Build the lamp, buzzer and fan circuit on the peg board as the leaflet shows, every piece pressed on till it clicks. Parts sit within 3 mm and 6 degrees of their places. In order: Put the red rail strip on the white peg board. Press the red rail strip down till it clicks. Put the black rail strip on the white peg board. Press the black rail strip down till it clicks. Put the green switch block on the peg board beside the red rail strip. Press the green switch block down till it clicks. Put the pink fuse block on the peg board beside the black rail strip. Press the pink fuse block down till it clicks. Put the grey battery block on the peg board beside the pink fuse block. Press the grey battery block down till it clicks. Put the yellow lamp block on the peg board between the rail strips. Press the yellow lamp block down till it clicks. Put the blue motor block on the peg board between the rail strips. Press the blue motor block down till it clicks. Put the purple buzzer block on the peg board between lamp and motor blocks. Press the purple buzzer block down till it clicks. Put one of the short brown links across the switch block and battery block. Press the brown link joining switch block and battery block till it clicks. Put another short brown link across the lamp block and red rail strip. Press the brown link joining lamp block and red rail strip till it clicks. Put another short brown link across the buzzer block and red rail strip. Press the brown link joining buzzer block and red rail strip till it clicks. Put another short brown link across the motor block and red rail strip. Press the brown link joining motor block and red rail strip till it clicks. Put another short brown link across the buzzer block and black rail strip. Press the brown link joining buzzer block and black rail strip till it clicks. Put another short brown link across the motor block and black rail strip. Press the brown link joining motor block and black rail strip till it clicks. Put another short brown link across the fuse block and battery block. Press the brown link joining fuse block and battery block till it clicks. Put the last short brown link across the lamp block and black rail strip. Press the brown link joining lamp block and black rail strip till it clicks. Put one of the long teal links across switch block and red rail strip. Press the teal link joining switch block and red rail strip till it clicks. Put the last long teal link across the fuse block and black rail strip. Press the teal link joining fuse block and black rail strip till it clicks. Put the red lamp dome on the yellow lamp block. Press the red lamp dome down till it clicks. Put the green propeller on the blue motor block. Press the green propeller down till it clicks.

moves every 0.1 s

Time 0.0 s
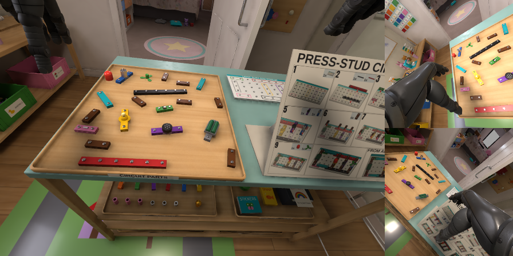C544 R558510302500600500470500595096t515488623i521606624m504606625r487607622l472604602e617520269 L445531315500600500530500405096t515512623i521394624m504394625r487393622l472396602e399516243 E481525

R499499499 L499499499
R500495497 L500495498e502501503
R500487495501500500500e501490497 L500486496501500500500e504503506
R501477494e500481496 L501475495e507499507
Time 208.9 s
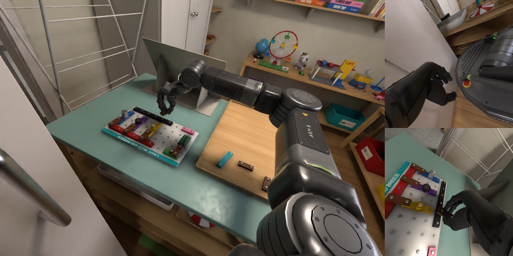C541 R485603383501600499423501564015t515533624i524563625m506563625r490543556l478542551e574555334 L464703167508599515521513403031t515477624i521430626m504430625r488429622l472427609e486591110 E455534

R446502512501473501500
R450505511501481501500
R460510508500489500500t501518494
R476514505500495500500
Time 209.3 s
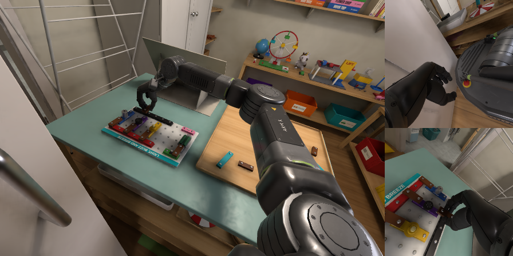C541 R464606387501600499407501538015t515533624i524563625m506563625r490543556l478542551e554557340 L465703167508599515521513403031t515477624i521430626m504430625r488429622l472427609e487591110 E455534

R491514503
hold
hold
R500499499
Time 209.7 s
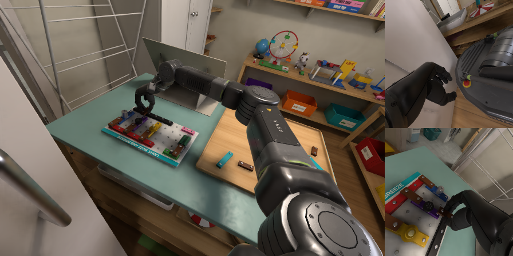C541 R463608388500600500407500537015t515533624i524563625m506563625r490543556l478542551e551559340 L464703167508599515521513403031t515477624i521430626m504430625r488429622l472427609e487591110 E455534

hold
hold
R500501499501501501500
R500503499501502502500
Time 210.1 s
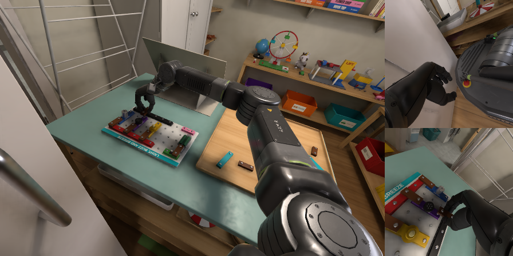C541 R463609387499600500407499538015t515533624i524563625m506563625r490543556l478542551e552559340 L465703167508599515521513403031t515477624i521430626m504430625r488429622l472427609e487591110 E455534

R501507499500502501500e503499500
R500508499
R499507500
R499506500
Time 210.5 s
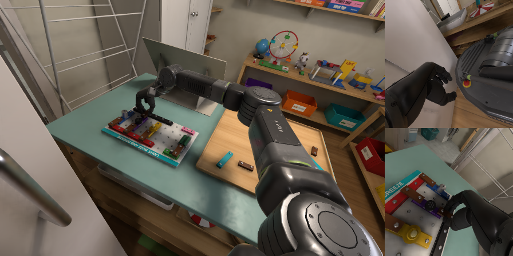C541 R463612387499600500408499539015t515533624i524563625m506563625r490543556l478542551e553559340 L464703167508599515521513403031t515477624i521430626m504430625r488429622l472427609e487591110 E455534

R499504500
R499504500
R499504500
R499504500
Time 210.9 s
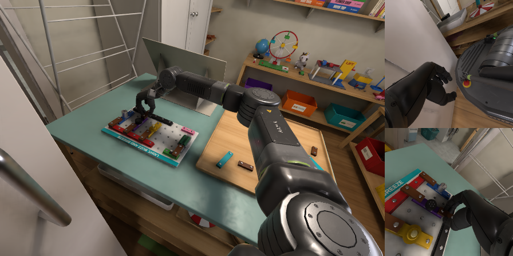C541 R463613388498600500408498539015t514533624i524563625m506562625r490543556l478542551e552560340 L464703167508599515521513403031t515477624i521430626m504430625r488429622l472427609e487591110 E455534

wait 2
R499501500500500499500t500510497i499495498m500495498
R499500500500500498500t500501500i500500501m500500501
Rt500499500i500501500m500501500
R500500500t500499500i500502500m500502500
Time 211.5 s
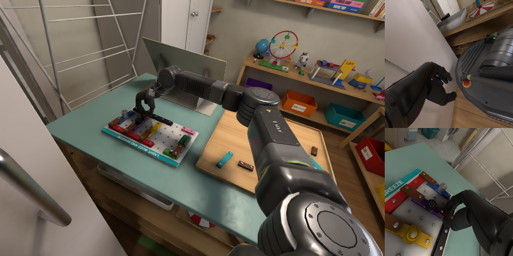C541 R463613388500600500408500539018t514531625i523564626m506563626r490543556l478542551e552560340 L464703167508599515521513403031t515477624i521430626m504430625r488429622l472427609e487591110 E455534

Rt500499499i500502499m500502499
Rt500498500i500503500m500503500
hold
R499498500t500496500i500503500m500502500r500499502l500499501
R499492500t501496500m500502500r500498504l500499504
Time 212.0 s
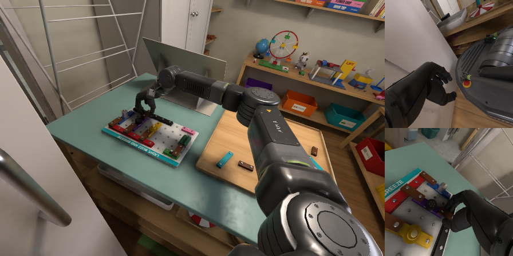C541 R463613387500600500408500539025t514527624i523568625m506567625r490542557l478541552e552560340 L465702167508599515521513403031t515477624i521430626m504430625r488429622l472427609e487591110 E455534

R499487500i500501500r500497505l500499503
R504488498r500499506l501499505
R510493496
R511498495r500500504l500500503
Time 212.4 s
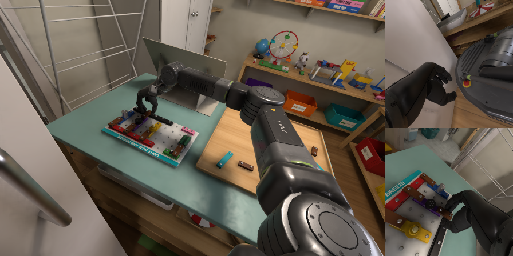C541 R465609387500600500408500539028t515525624i523568625m506568625r490541563l478540557e555558340 L465703167508599515521513403031t515477624i521430626m504430625r488429622l472427609e487591110 E455534

R508500496l500500502
R504502498r500500502
R501503499
R500505500r500500501l501500501
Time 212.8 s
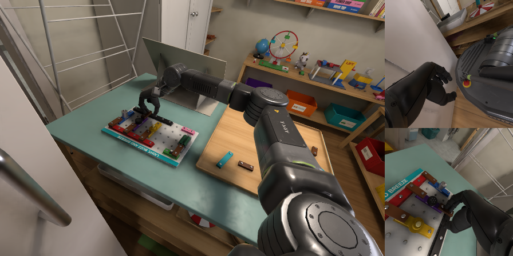C541 R467610386500600500408500539028t515525624i523568625m506568625r490541565l478540559e557559339 L464703167508599515521513403031t515477624i521430626m504430625r488429622l472427609e487591110 E455534

R500507500
R499509500l500499501
R500512500
R500515500i500502501m501502501
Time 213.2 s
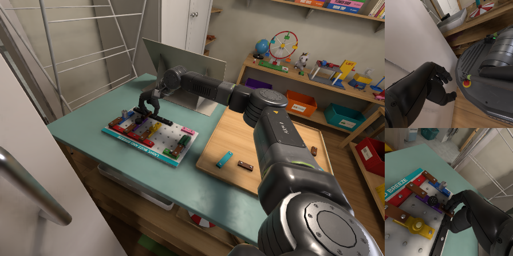C541 R467612386498600501408498539026t515525624i523567624m506567624r490540566l478539560e557560340 L464703167508598515521513403031t515477624i521430626m504430625r488429622l472427609e486591111 E455534

R501516500i501503501
hold
Ri501505502m500504502
Rm500505502
Ri501506502
Ri501507503m500506503
R502510499i501508503
